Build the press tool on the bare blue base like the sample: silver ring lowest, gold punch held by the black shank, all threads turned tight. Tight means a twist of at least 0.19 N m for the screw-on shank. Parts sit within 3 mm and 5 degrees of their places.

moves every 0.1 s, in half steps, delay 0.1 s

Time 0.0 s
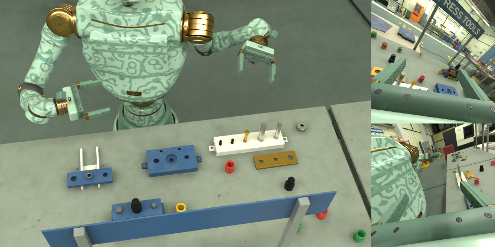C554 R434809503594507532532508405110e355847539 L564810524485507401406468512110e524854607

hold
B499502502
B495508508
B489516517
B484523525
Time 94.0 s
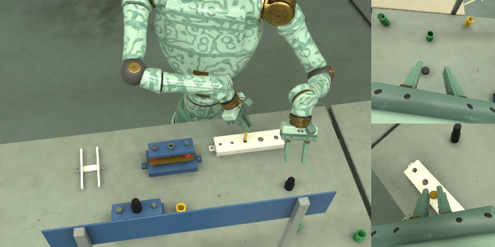C554 R557841494553582476458500409017e456788514 L593833450497582442400502507044e625824537

R422438479500518500500
R411446475500520500500
R406454473500520500500
R403460474500520500500
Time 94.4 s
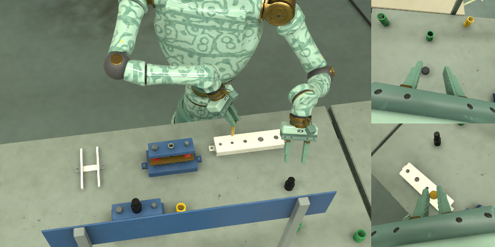C554 R539829489549581469446500416017e440781515 L593833450497582442400502507044e625824537

R402462475500520500500
R401466474500520500500
R399468472502520501500
R398470471502520501500e430470540
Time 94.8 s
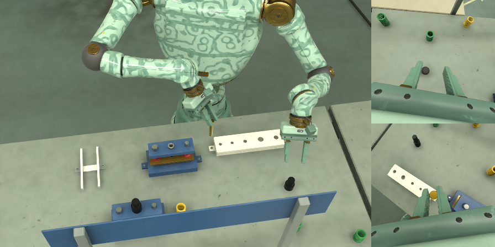C554 R520823484545581463436500423017e423775522 L593833450497582442400502507044e626824537

R398474474500522500500e431474546
R398482474500522500500
R403492474499518502500
R429512480499514502500
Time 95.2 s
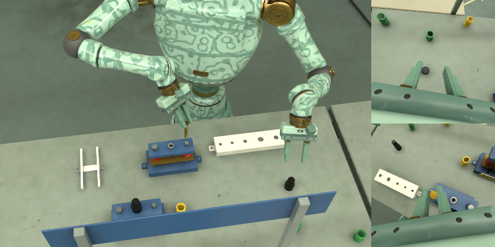C554 R498818478538581456425500434017e409772532 L593833450497582442400502507044e626824537

R458528490500510500500
R483522495
R496508499
hold
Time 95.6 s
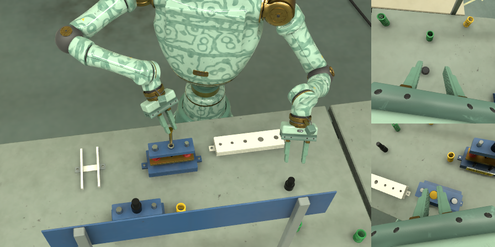C554 R490822475536581454421500439017e406774535 L593833450497582442400502507044e625824537

hold
R502508501
R503518500502500501500
R503522500
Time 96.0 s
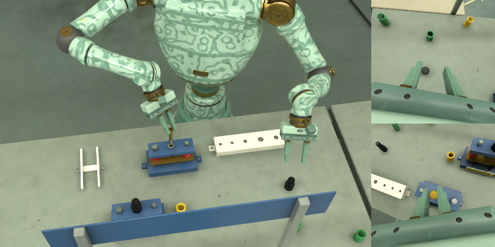C554 R490824476535582454421500439017e407775535 L593833450498582442400502507044e625824537

R500518500
R499510502
hold
hold
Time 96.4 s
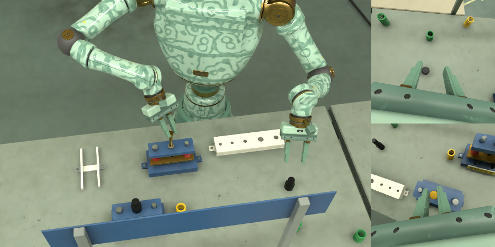C554 R490827475535582454421500439017e407776535 L593833450498582442400502507044e625824537

R502522501
R502546501
R502558501
R502558501
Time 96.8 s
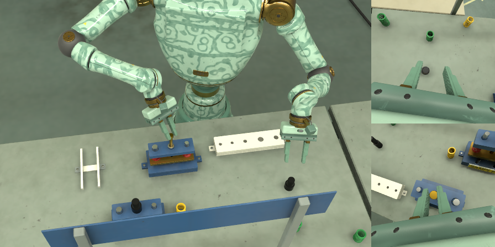C554 R490833475535582454421499439017e408781535 L593833450498582442400502507044e625824537

R500552503
R500540503
R502522501
hold
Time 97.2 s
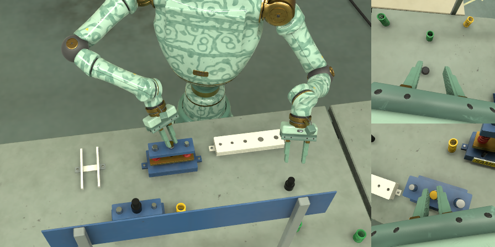C554 R490844475535582454421500439017e409786536 L593833450498582442400502507044e625824537

hold
R502500501500500500513
hold
hold
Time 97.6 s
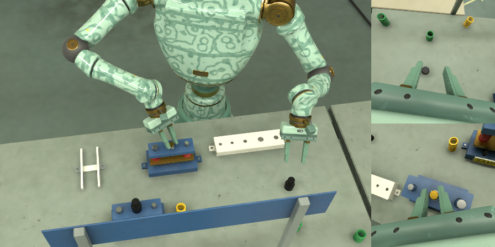C554 R491844475535582454421500439030e409787536 L593833450498582442400502507044e625824537

hold
R499494502 L502500501502496501500
R492472501500506500500e493478499 L503508500507484501500
R480450501500512500500 L506518500514472499503
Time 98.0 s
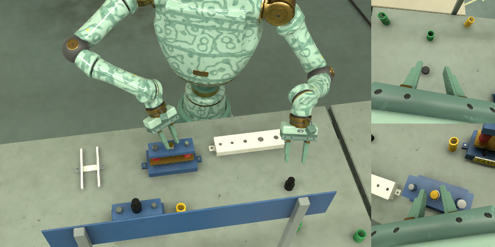C554 R490842475534582454420500440030e409785536 L593834450500583444400501502044e625824536

R454440504500522500500 L508524499520458502500
R425440506500532500500 L510528501524450503500e455510460
R408444507500536500500 L507530501524446506500e446512461
R403448508500538500500 L506532502525446508503e449508464
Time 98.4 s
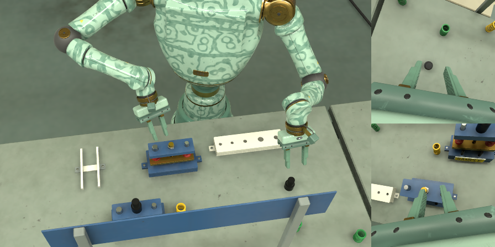C554 R476829476524582448409500458030e401777543 L595840450514591461405501467047e616826528

R401452509500538500500 L504532501525446511500e469494465
R401454509500538500500 L504530501523448513500e505474464
R401454509500538500500 L504530501521448516500e532458464
R403454510500538500500 L502530501520446517500e541452469
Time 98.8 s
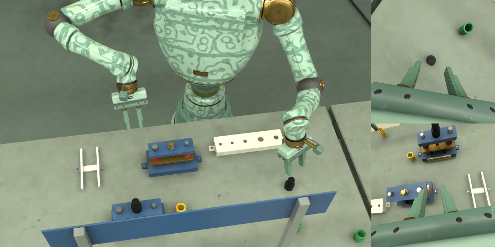C554 R454819478509581443401500485030e393771555 L596847451516597483426501433050e615821521

R417458510499532502500 L502528501518446519500e530462475
R435468507500524503500 L500526500514448520500
R465482504502514501500 L498522499510456519500
R489492501500506500500 L498518499508466515500
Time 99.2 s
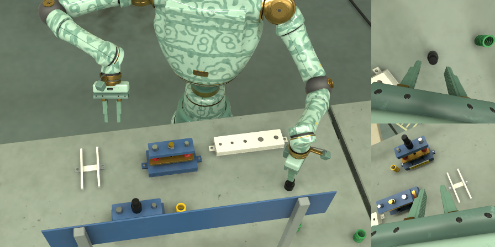C554 R440812479498581442400500503030e389768562 L597853450506600498456500410050e619816517

R500500500 L500510500505482510500
hold
hold
hold
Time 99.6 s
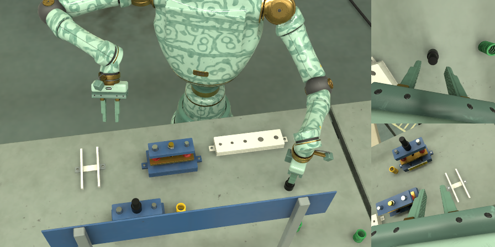C554 R440812479498581442400500504030e389768562 L597854450501600500463501407050e619816517

hold
hold
R500500500
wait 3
R500498500 L502520501
L502542501
L500546500
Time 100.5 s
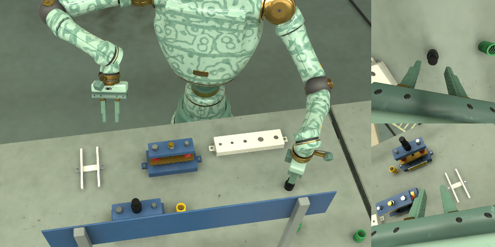C554 R440812479498581442400500504030e389768562 L597857450501600500463501407050e617818518

R500500500 L500540500498500499500
L499538502
L502534501
L500520500
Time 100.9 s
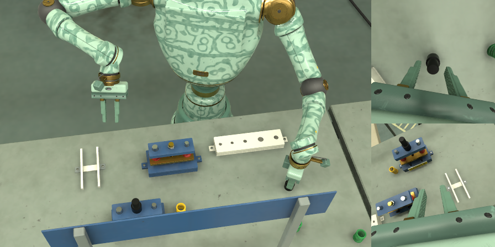C554 R440812479498581442400500504030e389768562 L597866450502600500463501407050e615821520

hold
hold
L502498501500500500460
L502500501500500500460
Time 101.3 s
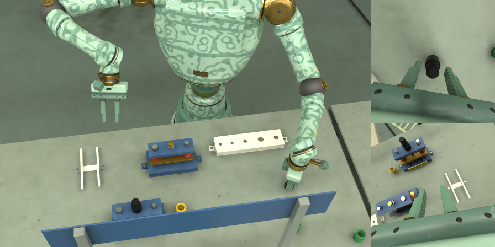C554 R440812479498581442400500504030e389768562 L597868450502600500463500407046e615821520

L502500501500500500460
L499500502500500500490
L499500502500500500490
L499500502500500500490
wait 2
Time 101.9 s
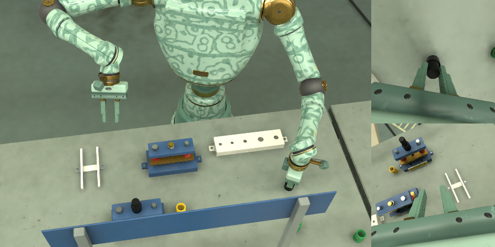C554 R440812479498581442400500504030e389768562 L597868450502600499463500407024e615821520

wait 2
L488476505500490500500
L471452509500478500500e492496491
L443444514500462500500e483498485
L416444520500450500500e479496479
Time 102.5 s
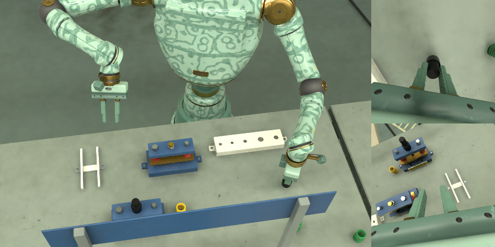C554 R440812479498581442400500504030e389768562 L590861452502600499479500402024e614821519

L404448525500444500500e488482468
L401454525502442501500e495468461
L401458528502442501500
L401458528500442500500e484458451
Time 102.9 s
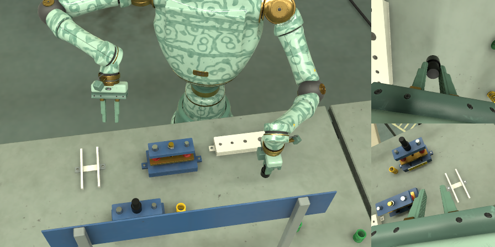C554 R440812479498581442400500504030e389768562 L569851457503600500521499402024e611816511

L398458528500442500500
L400460526500442503500
L398462528500442503500
L398462528499442502500e440466456
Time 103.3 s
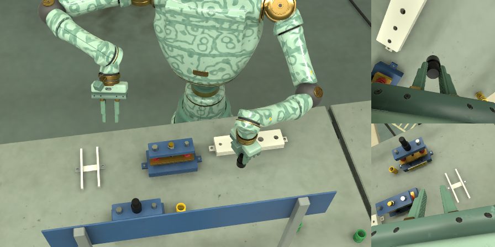C554 R440812479498581442400500504030e389768562 L544843463503600500565498424024e603807501

L400462526500444500500e432466459
L397462526500444500500e427462462
L397464526499442502500e424460468
L398466528499442502500e420460475
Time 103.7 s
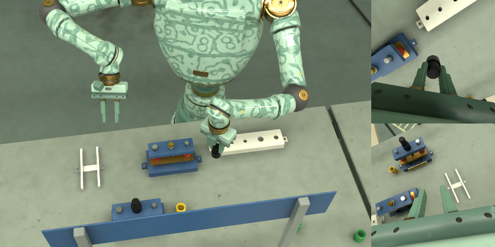C554 R440812479498581442400500504030e389768562 L525837467503600499588497453024e588799492

L398470528500444503500e417462483
L397470529500444503500e413462490
L396474528499442502500e409462497
L401482528499446502500e411468504
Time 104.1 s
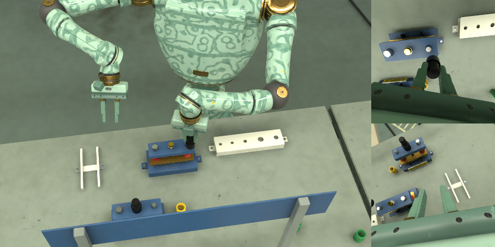C554 R440812479498581442400500504030e390767562 L502831472502600500600498494024e568791490

L425502522499458502500e433490513
L457520513499474502500e460508515
L482518505500488503500e484510510
hold
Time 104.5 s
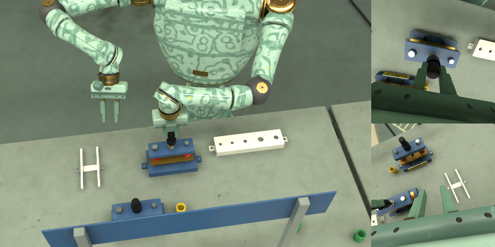C554 R440812479498581442400500504030e390767562 L491834475502600499599498516024e558790492

hold
L500498500500500500500
hold
L502500501
